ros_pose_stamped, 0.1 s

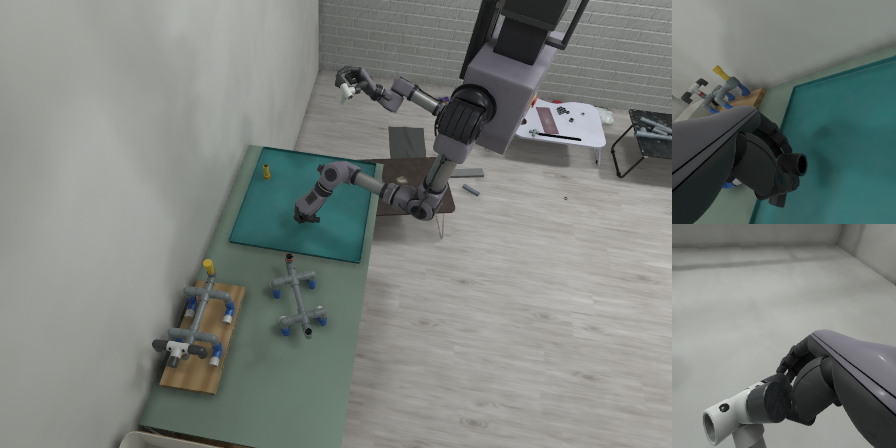R 568 -63 363, 64 76 4, 54 -49 69, 26, tips 11 27 123, 22 70 126, 5 66 127, -12 43 55, -28 40 51. L 436 375 100, 0 0 -100, -48 -88 0, 27, tips 15 -23 125, 22 -64 125, 5 -66 125, -12 -43 55, -28 -40 51. Base. Camera -131 1156 1428, 28 -50 -82, -85 -53 3
right_pose: {position: {x: 0.5684, y: -0.0625, z: 0.3629}, orientation: {x: -0.476, y: -0.505, z: -0.719, w: 0.040}}
right_gripper: {position: 0.0259}
right_thumb: {thumb_x: 0.0115, thumb_y: 0.0269, thumb_z: 0.1230}
right_index: {index_x: 0.0225, index_y: 0.0698, index_z: 0.1262}
right_middle: {middle_x: 0.0050, middle_y: 0.0659, middle_z: 0.1270}
right_ring: {ring_x: -0.0118, ring_y: 0.0433, ring_z: 0.0554}
right_little: {little_x: -0.0278, little_y: 0.0404, little_z: 0.0511}
left_pose: {position: {x: 0.4364, y: 0.3747, z: 0.0998}, orientation: {x: 0.969, y: -0.248, z: 0.000, w: 0.000}}
left_gripper: {position: 0.0269}
left_thumb: {thumb_x: 0.0146, thumb_y: -0.0232, thumb_z: 0.1247}
left_index: {index_x: 0.0220, index_y: -0.0638, index_z: 0.1250}
left_middle: {middle_x: 0.0050, middle_y: -0.0665, middle_z: 0.1251}
left_ring: {ring_x: -0.0118, ring_y: -0.0429, ring_z: 0.0552}
left_little: {little_x: -0.0277, little_y: -0.0400, little_z: 0.0511}
base: {forward: 0.0000, left: 0.0000, turn_left: 0.000}

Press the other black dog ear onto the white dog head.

right_pose: {position: {x: 0.5688, y: -0.0623, z: 0.3631}, orientation: {x: -0.476, y: -0.505, z: -0.719, w: 0.040}}
right_gripper: {position: 0.0106}
right_thumb: {thumb_x: 0.0147, thumb_y: 0.0459, thumb_z: 0.1171}
right_index: {index_x: 0.0225, index_y: 0.0582, index_z: 0.1236}
right_middle: {middle_x: 0.0050, middle_y: 0.0563, middle_z: 0.1239}
right_ring: {ring_x: -0.0117, ring_y: 0.0434, ring_z: 0.0553}
right_little: {little_x: -0.0276, little_y: 0.0405, little_z: 0.0511}
left_pose: {position: {x: 0.4369, y: 0.3749, z: 0.1002}, orientation: {x: 0.969, y: -0.248, z: 0.000, w: 0.000}}
left_gripper: {position: 0.0120}
left_thumb: {thumb_x: 0.0166, thumb_y: -0.0443, thumb_z: 0.1187}
left_index: {index_x: 0.0220, index_y: -0.0568, index_z: 0.1230}
left_middle: {middle_x: 0.0050, middle_y: -0.0528, middle_z: 0.1194}
left_ring: {ring_x: -0.0116, ring_y: -0.0425, ring_z: 0.0557}
left_little: {little_x: -0.0274, little_y: -0.0396, little_z: 0.0512}
base: {forward: -0.0018, left: 0.0083, turn_left: 0.000}
